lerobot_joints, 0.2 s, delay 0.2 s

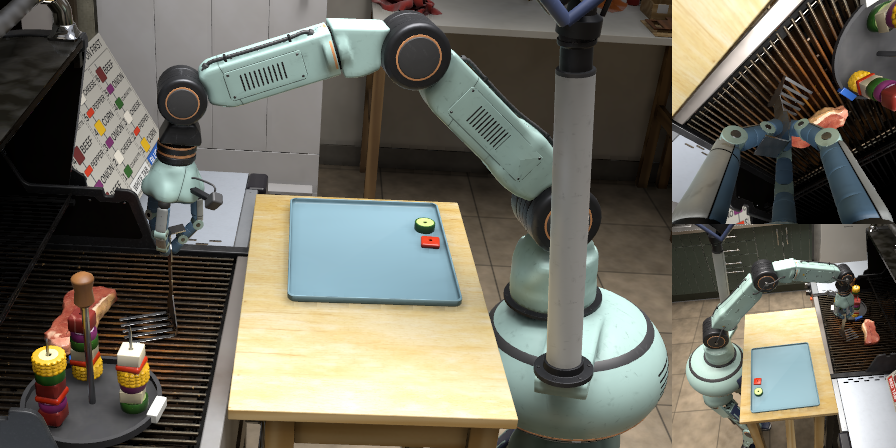R joints -29 33 69 -3 66 -11, 533 304 1073, 8 7 -99, 76 65 11, 0, tips 0 -10 146, 6 4 146, -6 4 146. Torso joints 281. Base. Camera -138 1460 1832, 28 -83 -47, -94 -35 6
{"j1.pos": -29.4, "j2.pos": 32.6, "j3.pos": 68.7, "j4.pos": -2.5, "j5.pos": 65.8, "j6.pos": -10.6, "grip.pos": 0, "thumb_x.pos": 0.0, "thumb_y.pos": -9.9, "thumb_z.pos": 146.1, "index_x.pos": 5.9, "index_y.pos": 3.7, "index_z.pos": 146.2, "middle_x.pos": -5.8, "middle_y.pos": 3.5, "middle_z.pos": 146.3, "t1.pos": 280.9, "forward.pos": 0.0, "left.pos": 0.0, "turn_left.pos": 0.0}

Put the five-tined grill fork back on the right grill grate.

{"j1.pos": -29.4, "j2.pos": 32.7, "j3.pos": 68.9, "j4.pos": -2.5, "j5.pos": 65.5, "j6.pos": -10.7, "grip.pos": 1, "thumb_x.pos": 0.0, "thumb_y.pos": -12.0, "thumb_z.pos": 146.1, "index_x.pos": 8.0, "index_y.pos": 4.7, "index_z.pos": 146.2, "middle_x.pos": -7.9, "middle_y.pos": 4.6, "middle_z.pos": 146.4, "t1.pos": 280.9, "forward.pos": 0.1, "left.pos": 0.0, "turn_left.pos": 0.0}
